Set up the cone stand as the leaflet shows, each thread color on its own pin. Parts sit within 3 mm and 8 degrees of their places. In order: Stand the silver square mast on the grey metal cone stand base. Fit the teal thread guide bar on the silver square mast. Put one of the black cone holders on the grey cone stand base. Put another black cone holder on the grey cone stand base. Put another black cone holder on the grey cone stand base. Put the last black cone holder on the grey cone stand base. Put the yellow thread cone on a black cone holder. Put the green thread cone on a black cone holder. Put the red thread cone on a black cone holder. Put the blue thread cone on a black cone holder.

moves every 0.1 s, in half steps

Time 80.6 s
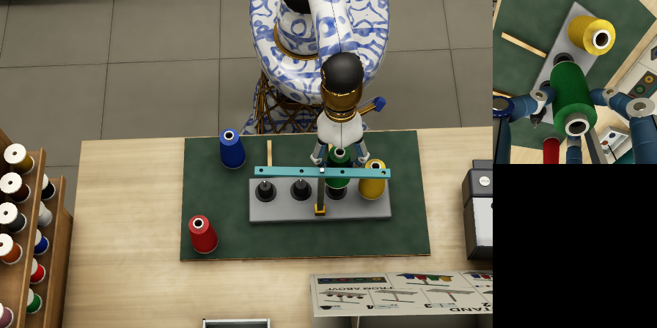C564 R522828405500598480502480402039t500468646i523513646m479511646e507742493

hold
R502514498504500498500
R502528496506500498500
R500538496504500498500i482488491m517493492
R500544500
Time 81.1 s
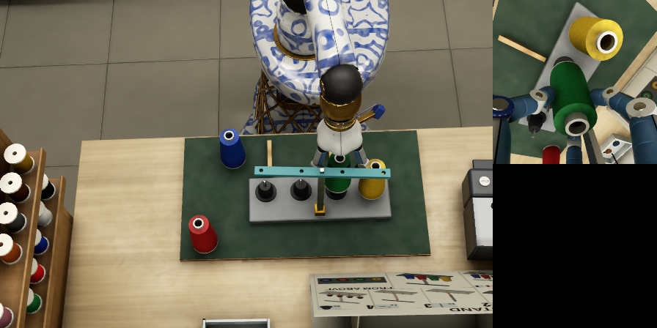C564 R522835405501599483501483402039t500468646i523513646m479511646e505743489

R502546502e485506476
R502546500500500500500e485506476
R498538500
R500526502
R500512502
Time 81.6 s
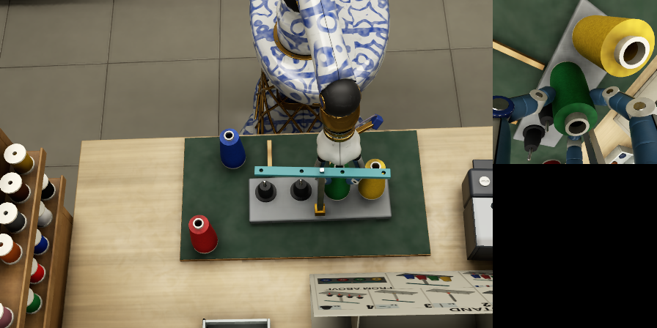C564 R522845405501599483502483401039t500468646i523513646m479511645e503745484

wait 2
Rt500511497i486491494m513495495
R500500500t500504499i495497498m504498498
R500498500t500499500i501500500m499500500
R500494500t500499500i501500500m499500500
R498478502t500498500i501500500m499501500
R494460504t500498500i501501500m498501500
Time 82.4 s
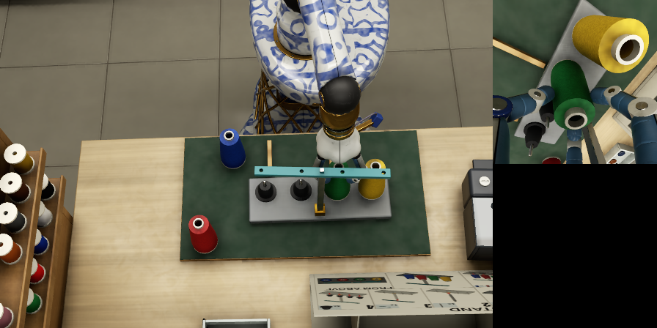C564 R522842405501598483502483402044t500465646i525514647m477512646e503744485

R480438509t500495500i506503500m494504500
R462424511t500497500i507504500m492505500
R442424510500500500500t500499500
R426434510t500501501m496503501
R414442505500500500500
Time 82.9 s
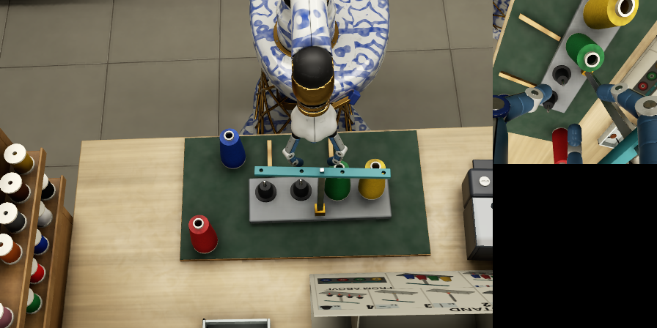C564 R508823408501598482502482402058t500462647i532518647m469518646e506741497

R408446501t500501500
R408452493500500502500
R406456485498500502500
R407464475
R405474467
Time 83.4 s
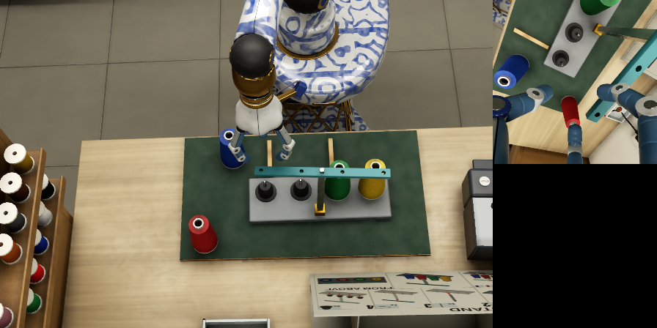C564 R482811404501598481502481402058t500463647i532518647m468518647e502742495

R407492457
R411512451498500502500
R419536448
R432554446
R442568446
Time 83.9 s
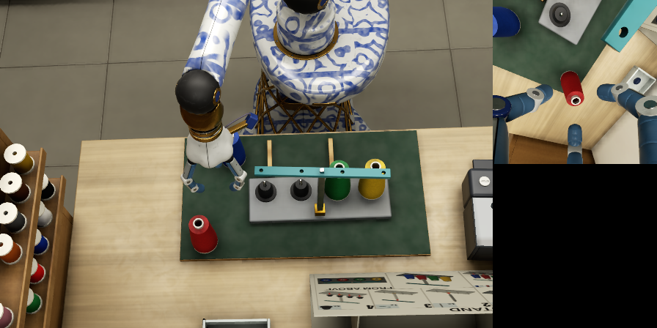C564 R460819390501598481502481402058t500463647i532518647m468518647e487749480

R449576449496502502500
R457576453
R461570457e461540459
R471556467e469534469
R481536477
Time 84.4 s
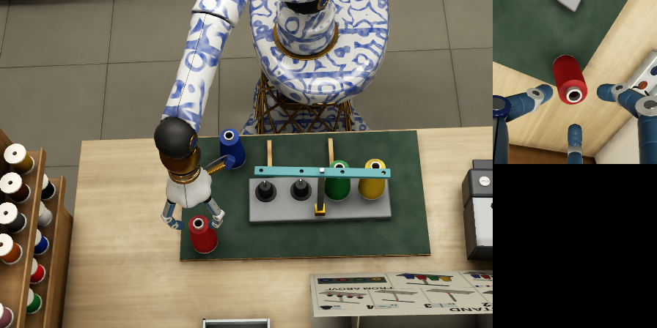C564 R449836379501598480501480402058t500463647i532518647m468518647e476760467

R494518490
R498506496
hold
hold
R502512498i499500500m501499500
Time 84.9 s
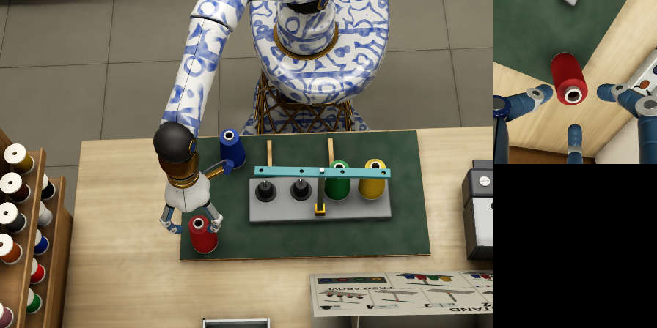C564 R449838378500598480501480402058t500463647i532518647m468518647e475761466

R504528498t500504499i495497498m505497498
R504538500t500502500i498499500m501499500
R502542500t500503499i496498499m504498499
R500536500t500499501i501501501m498501501
R500528500
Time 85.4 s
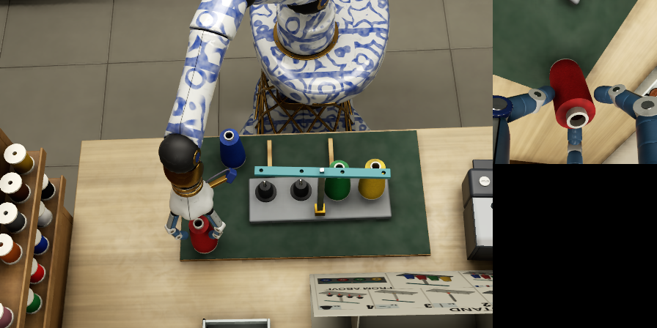C564 R449848378500598480502480402052t500465646i529517646m471517646e474763464

R500514502
R500506502
R500500500
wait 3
Rt500506500i495497500m505497500
hold
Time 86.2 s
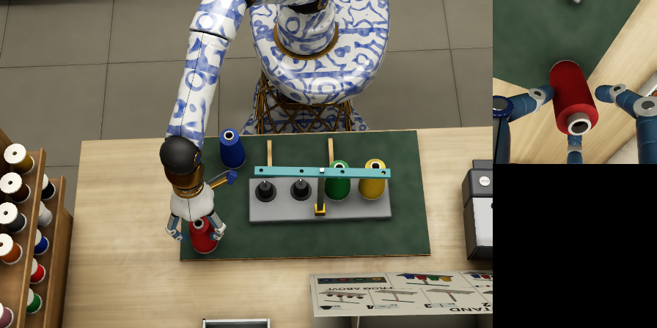C564 R449849378500598480501480402052t500466647i529517647m470517647e474763464

Rt500506500i495497500m505497500
Rt500500499i495497500m505497500
Ri500499500m505497500
Rt500505498i496497498m504498498
Rt500512497i488494495m510495496
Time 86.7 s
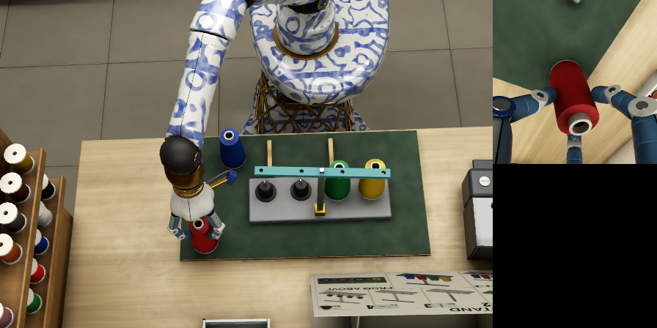C564 R449849378500598480501480402043t500469646i526514647m476513647e474763464

Rt500517495i480490491m516491492
R500488502t500517494i479488490m519489491
R502470508
R509450524
R517436547
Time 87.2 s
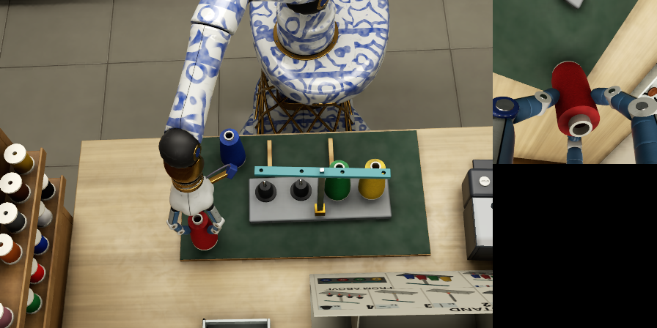C564 R450843380500598479501479402040t500472646i524514646m476513646e476760467

R524434569
R534444585
R547458587
R562468582
R578476568
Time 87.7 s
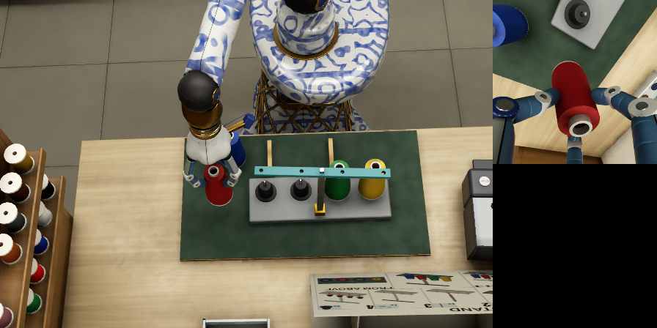C564 R461830401500598479501479402040t500472646i524514646m476513646e489746487

R593484547
R603492523
R608498505
R610500495
R602500489
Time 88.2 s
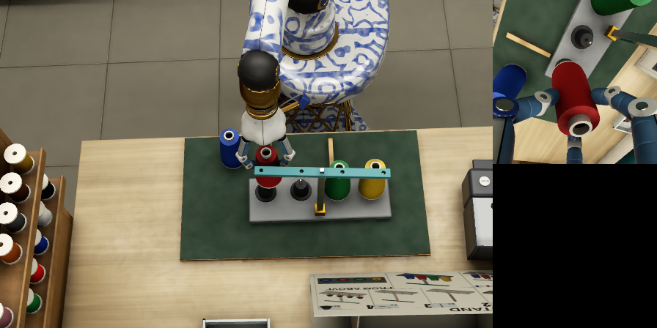C564 R486829408500598479501479402040t500472646i524514646m476513646e503742496

R584498486m519490491
R562498488
R536498493
R514498498
hold
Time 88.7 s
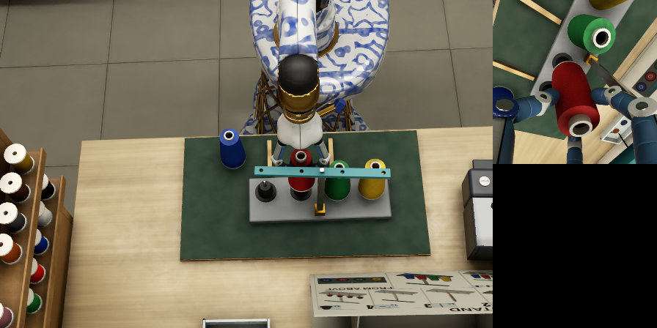C564 R503828405500598479501479402039t500472646i524514646m477513646e504742495

hold
R500512500502500500500
R500526502504500502500
R500538502
R500544502
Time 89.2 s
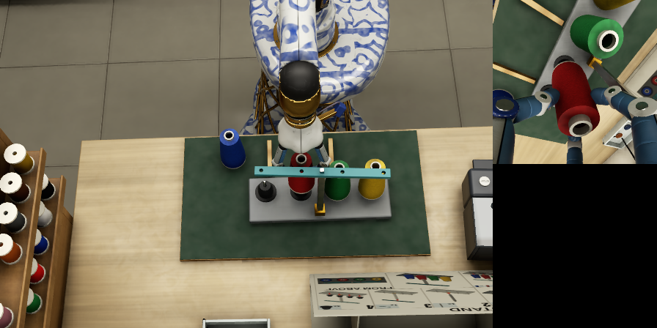C564 R503832405499598481502481402039t500472646i524514646m477513646e503742492

R498546502
R498544502
R500538502
R502526502
R500512500
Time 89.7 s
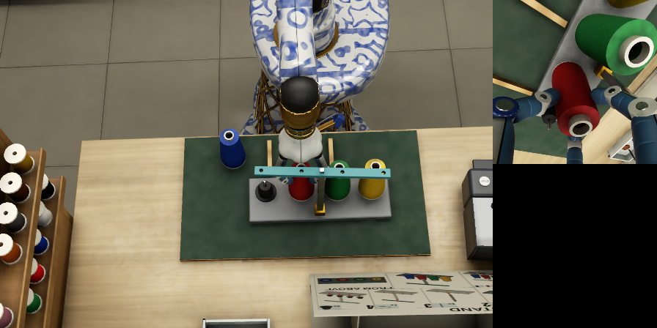C564 R503844406499598481502481402039t500472646i525514646m477513646e501744488

R500502500
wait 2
Rt500508498i489494496m510495496
Rt500501500i499500500m501500500
R498498500t500499500i501500500m499500500
R498494500t500498500i501500500m499501500
R500478502i501501500m499501500
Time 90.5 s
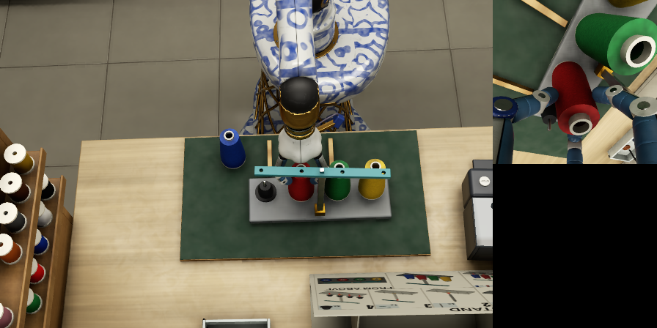C564 R503844406499598481502481402044t500470647i527515647m475515647e501744488

R496458504t500498500i502501500m498501500
R476446515t500494500i505503500m494504500
R453446529t500494500m494503500
R431462542
R417484550498500498500t500498500m498501500
